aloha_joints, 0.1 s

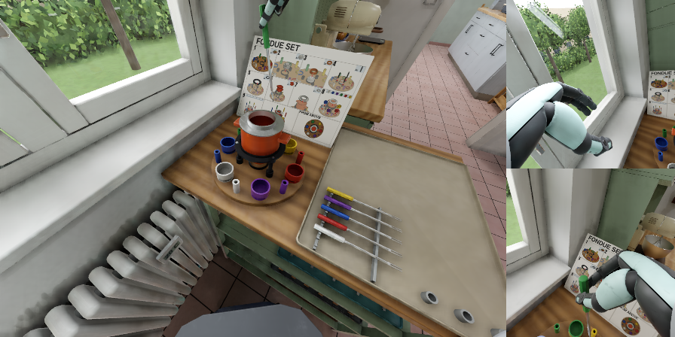R joints 136 58 -91 78 117 -77 111, 641 -83 360, 19 52 -83, 92 -39 -3, 2, tips 13 29 105, 13 49 105, 6 38 55. L joints 134 90 -46 109 141 -124 127, 396 226 486, 36 -42 -84, -92 -33 -23, 45, tips 12 -10 104, 20 -67 105, 6 -68 105. Torso joints 165. Base. Head -6 36. Camera 198 -9 424, 64 -9 -76, -11 -99 3
[2.332, 1.567, -0.795, 1.910, 2.459, -2.165, 2.209, 0.55, 0.012, -0.010, 0.104, 0.020, -0.067, 0.105, 0.006, -0.068, 0.105, 2.378, 1.008, -1.582, 1.370, 2.041, -1.341, 1.930, 0.03, 0.013, 0.029, 0.105, 0.013, 0.049, 0.105, 0.006, 0.038, 0.055, 0.165, 0.000, 0.000, 0.000, -0.111, 0.634]

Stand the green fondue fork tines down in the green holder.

[2.332, 1.567, -0.794, 1.910, 2.460, -2.165, 2.208, 0.56, 0.012, -0.010, 0.104, 0.020, -0.067, 0.105, 0.006, -0.068, 0.105, 2.296, 0.943, -1.541, 1.314, 1.888, -1.124, 1.949, 0.00, 0.013, 0.036, 0.103, 0.014, 0.042, 0.104, 0.005, 0.038, 0.055, 0.165, 0.000, 0.000, 0.000, -0.111, 0.634]
